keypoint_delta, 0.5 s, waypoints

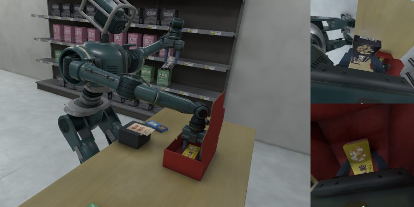R 210 516 809, 0 100 -2, 89 -1 -46, 63. L 104 182 1230, -9 98 -19, 89 -1 -45, 53. Base. Camera 534, 3 34 94, 100 -9 0

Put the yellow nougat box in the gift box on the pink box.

R500485499510499495491499505 L500500500492500504507500496 B500500500
